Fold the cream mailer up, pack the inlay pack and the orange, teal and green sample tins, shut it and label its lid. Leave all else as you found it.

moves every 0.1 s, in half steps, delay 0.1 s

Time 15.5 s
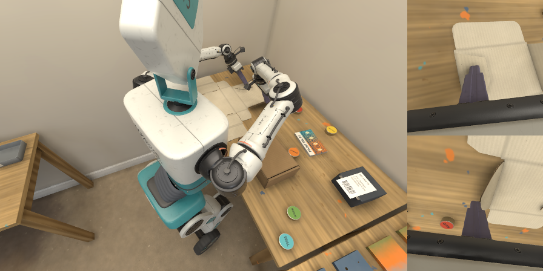C552 R575682450533593517464496593000e556603365 L558694498556582487525468409000e454632473

R475520571528494510500
R478536562531494511500
R486548547526494510500
R490552533521494508500
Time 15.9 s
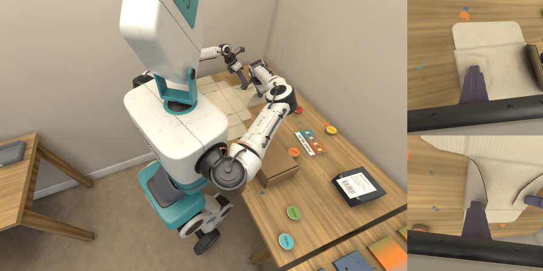C552 R570687462527590535462476589000e556607366 L558694498556582486525468409000e454632473

R494546521514496506500
R498536513508498504500
R501520508
hold
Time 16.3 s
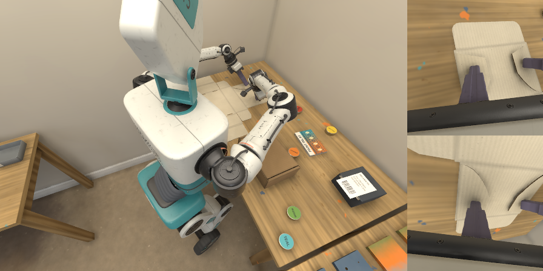C552 R569694466523587544461467586000e559614365 L558694498556582487525468409000e454632473

R502514506500500500500
hold
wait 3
R504472499493502498500e491476505 L498474501504500505500e498472507
R507428489486502494500e485450507 L496430508511498509500
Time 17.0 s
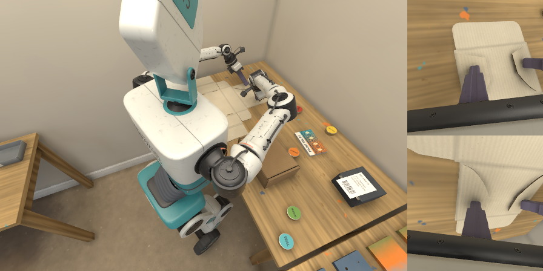C552 R569694466523587543461468586000e558612365 L558694498555583487525469409000e454630473

R510396484483504493500e480444509 L495396516517496507500
R501400479481504494500e474450511 L487402517518496509500
R486442456478502503500e491460499 L460442526511496520500
R469482430477502514500 L429480534506498532500
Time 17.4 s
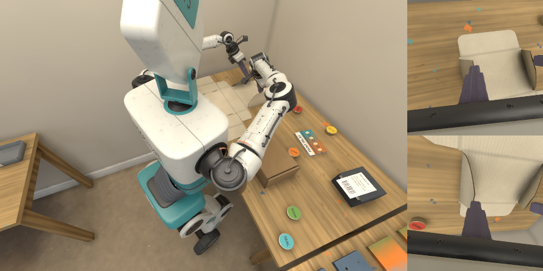C552 R569674461527591530462481591000e555601366 L555674501549587498530482406000e452618475

R457498407473502521500 L406498541503500541500
R450500392470500524500 L391502546503500547500
R447508389466500526500e532492469 L387510547504500551500
R448522393466500526500e526500475 L393522545503500549500
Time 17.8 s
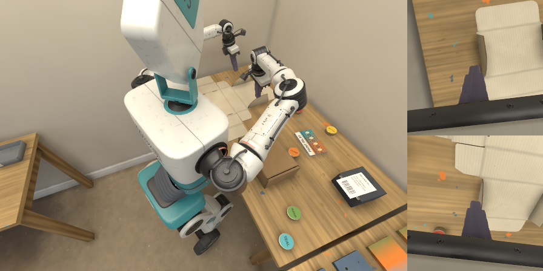C552 R560674440512599510465494593000e562597359 L533674511519598502534495406000e456612474

R456552415478500518500e527514479 L414552534502500533500
R466580442490502509500e526528483 L437580520
R476588464 L458586512501500504500
R485578480498500501500 L477576505
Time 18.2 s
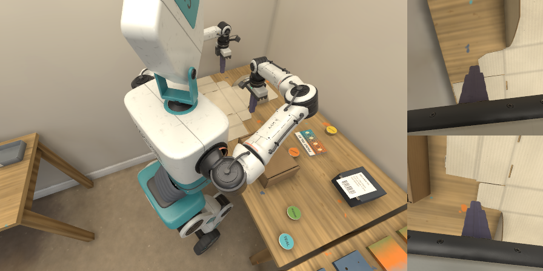C552 R551686424501600497465503594000e567602355 L516687518499600503535503406000e453617475

R494560487 L490558501
R496540495 L496540501
R497520499 L498520501
L500506500
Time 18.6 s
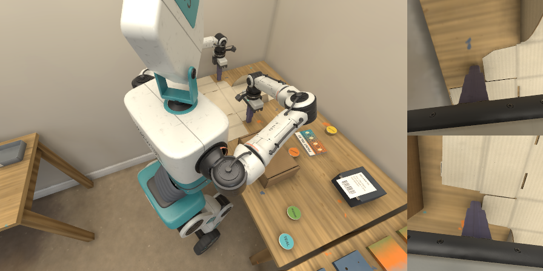C552 R549697422501600497465503594000e568607355 L514698518499600503534503406000e453621475

R500504500
hold
L501506497
R498504507 L504506486
R497504511 L507504475500498500500
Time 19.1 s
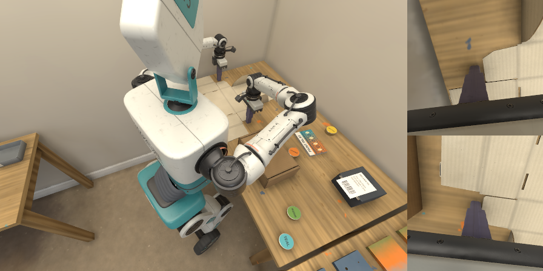C552 R549698422502600496465504594000e568607356 L514698517499600504535504406000e452621475

R498504513 L507502477
R499504509 L505498488
L504486492496500499500
L506474492493500498500
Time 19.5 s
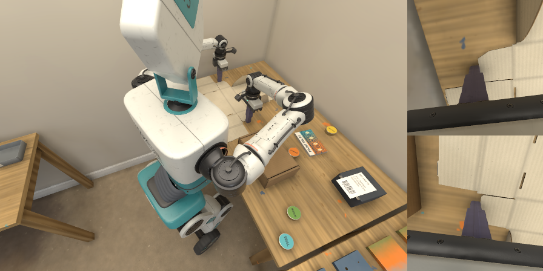C552 R549698423502600496465504594000e567608356 L514697515499600504536504407000e451620475

R498504507503498501500 L510460486
L512450477493502498500
L517448461493502498500
L523454446492500496500
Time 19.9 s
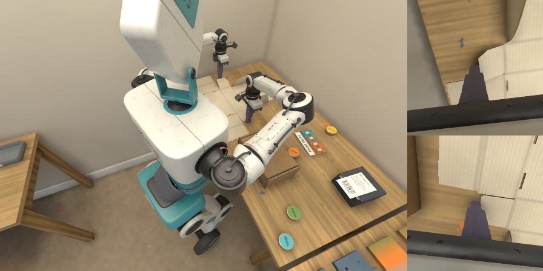C552 R549698423502600496465504593000e567608356 L516686511500600501536501407000e450616476

L530472429483500493500
L533496420474502492500
L531518427472502490500
L525536435471500488500
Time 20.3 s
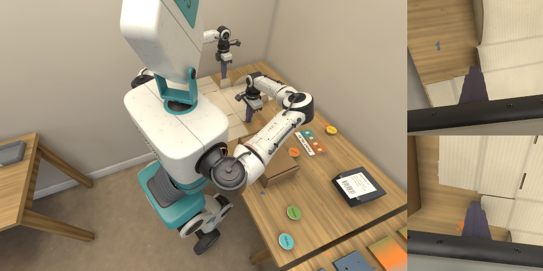C552 R549698423501600496465504593000e567608356 L522684495505599486535485407000e450617476

L519550450471500488500
L512554467476500491500
L508548480486500494500
L505538488493500498500
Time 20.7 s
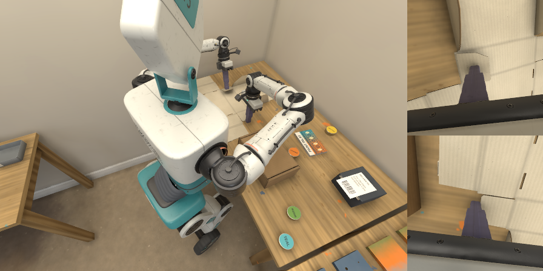C552 R549698423501600496465504593000e567608356 L525695487512594469533467412000e450625475

R497504511 L503522495
R495504518
R494500519
R494496519
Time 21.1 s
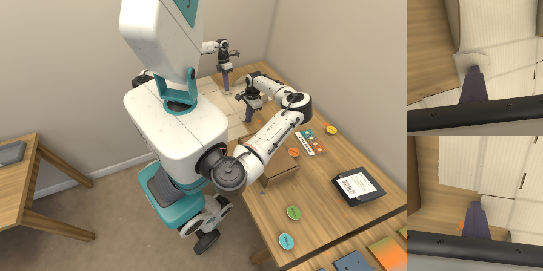C552 R549698423502600495465505593000e566608358 L525695487512594469533466412000e451625475

R494486519507500502500
R492472520e501482496
R489458525509500503500e499474496
R487450532510500505500e496472499
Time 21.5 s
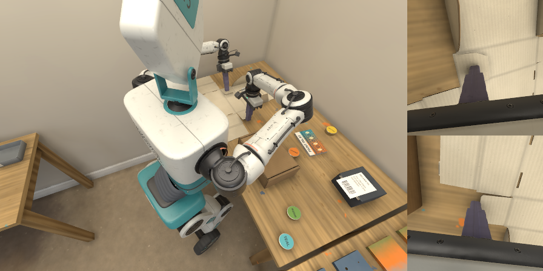C552 R549692425502600497465504593000e566605357 L525695487512594469533467412000e450625475

R481448546
R477452560509500503500
R472472574519500506500
R469496579524500509500
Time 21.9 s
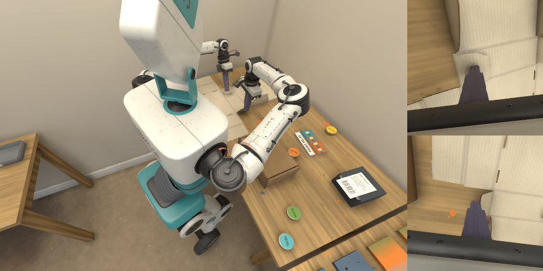C552 R545683434499600502465498593000e563602360 L525695487512594469533467412000e450625475

R473516574528500510500
R477536564531500511500
R483550552528500510500e513532494
R489554537522500510500
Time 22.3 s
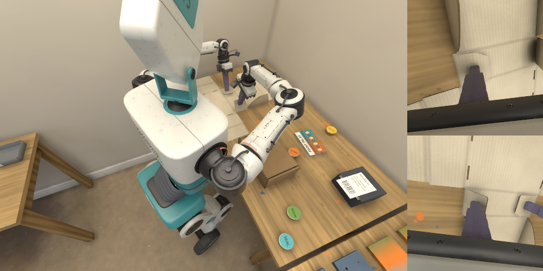C552 R539689450491596525466473590000e562609361 L525695487512594469533466412000e450625475

R493548523514500506500
R496538514507500502500
R498522507503500501500
hold
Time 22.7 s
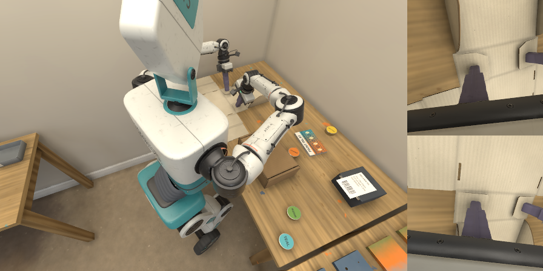C552 R538695453488594532466466588000e563614361 L525695487512594469533467412000e451625475

hold
R501472502493500498500 L501472497505500503500
R503428497486500494500 L498430501513500506500
R503398491483500493500 L495398510517500507500
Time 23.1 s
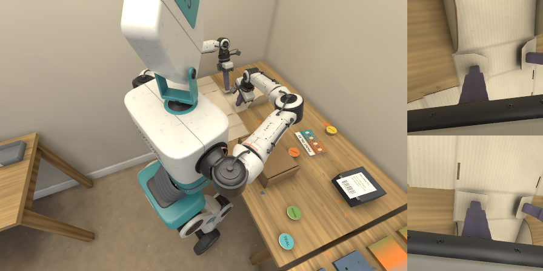C552 R538688453490596526466472590000e561610362 L525689487510596474534472410000e449621476

R498402482481500494500e468440517 L490402514519500506500e496442501
R479442461483500493500 L459442517517500507500
R456480436487500494500 L421480517513500506500
R438496419488500495500 L399494518510500505500
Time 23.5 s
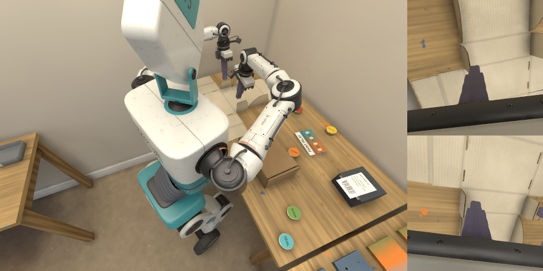C552 R533675444495599515465484592000e559599362 L516675491505599486535485408000e441613477

R431496409486500496500e508462480 L389496521512500505500
R427496404484500495500e498458486 L383498521512500505500
R427498404484500495500e493466492 L381498522513500506500
R425506404484500497500e489474497 L383504521513502506500
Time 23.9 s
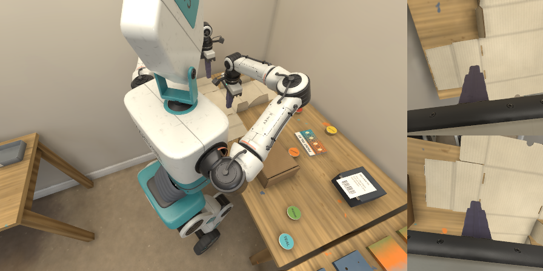C552 R518674424499600505464495593000e559591359 L490674495502600496536496407000e418613475

R428518408486500496500 L389516519513500506500
R436546424489500497500 L404546514508500506500
R445574442 L423576508503500503500
R462586460 L447586505
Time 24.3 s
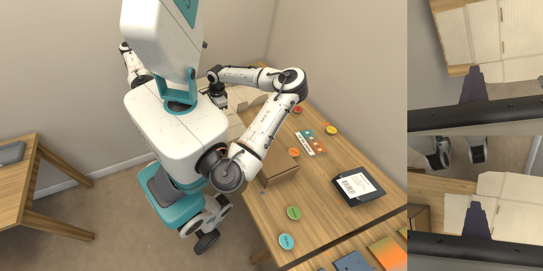C552 R505681408502600498465503593000e556589360 L471681499499600503535503406000e403615470

R475580474498500501500 L465578501
R485562486e487524519 L481560500
R492542494 L491544499
R497522499 L496522499
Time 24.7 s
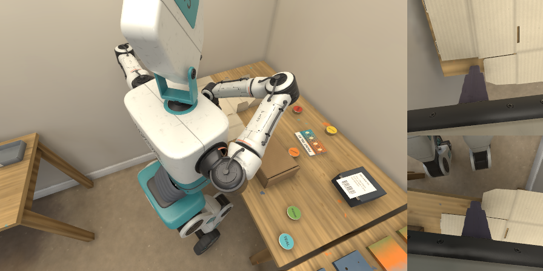C552 R500697403501600496465504593000e553596365 L464697499499600503535503406000e397617467

hold
hold
R500504506 L505504484
R499504509 L510504472
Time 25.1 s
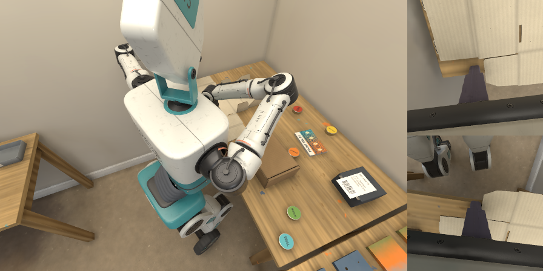C552 R499698403501600496465504593000e553597366 L464698498499600504535504407000e396618467

R497504511 L509500476
L505496488
L503486495497500499500
L502474493495500497500
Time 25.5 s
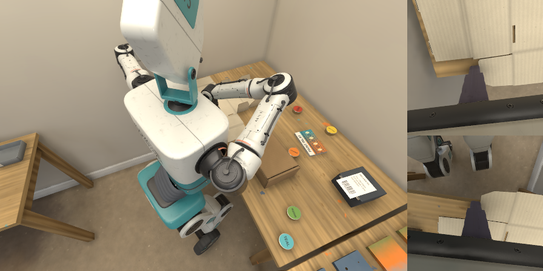C552 R499698403502600495465505593000e552597366 L465696495499600504536504407000e396618466

L506460487493500498500
L510450480493500498500
L515448463493500498500
L521454449493502498500
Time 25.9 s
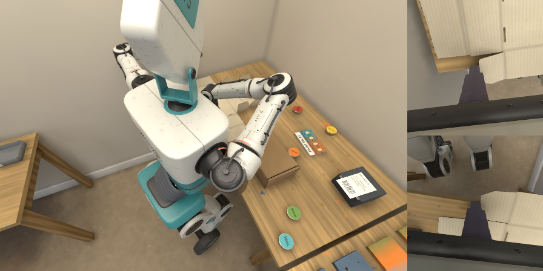C552 R499698403502600495465505593000e552597366 L466686491500600500536500407000e395617466

L528472432484502495500
L531494421474500492500
L528516430471500488500
L524536438471500488500
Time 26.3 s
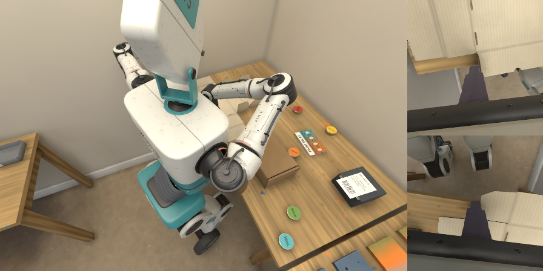C552 R499698403502600495465505593000e552597366 L471683478504599488535487407000e396616466

L518550452474500490500
L514554466478500490500
L508548479486500494500
L505538488492500496500
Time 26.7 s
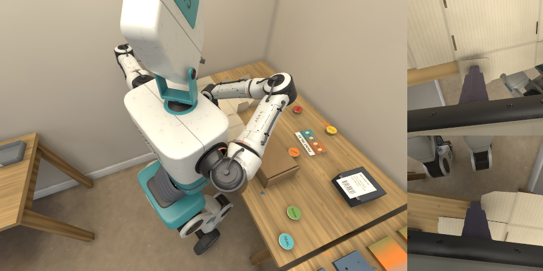C552 R499698403502600495465505593000e552597366 L475695467512594469534467412000e397618467

R497504516 L503522495
R494502521
R493500523
R493496523
